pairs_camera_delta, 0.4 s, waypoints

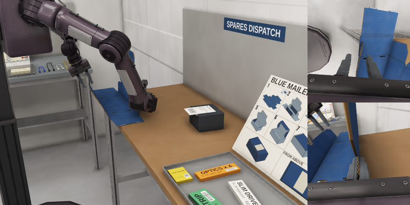R -93 -13 1652, -35 -8 93, 93 -9 34, 3. L -357 -104 1831, 36 82 44, 87 -47 16, 34. Base. Camera 1447, -3 -94 -34

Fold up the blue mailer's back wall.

R: position x=+0 y=+0 z=+0 rotation rx=+0.3 ry=+0.1 rz=-0.2 grip=-3 | L: position x=+11 y=+20 z=+13 rotation rx=+3.4 ry=+6.2 rz=+0.2 grip=-34 | base forward=+0 left=+0 turn_left=+0.0
